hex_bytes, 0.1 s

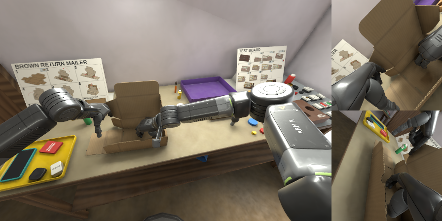R -77 523 364, 2 99 16, -95 -3 30, 49, tips 14 19 123, 23 83 125, 6 83 125, -10 40 65, -21 39 58. L -253 423 358, 0 100 -1, -9 -1 -100, 70, tips 15 12 123, 15 -102 125, 6 -44 75, -10 -40 66, -21 -39 60. Base. Camera 540, 1 69 73, 100 -2 0

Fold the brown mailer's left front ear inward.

80080080080080080066C80080080080080080080080080080080080080080080080581780380380281D44D800800800800800800800800800800800800800800800800800800
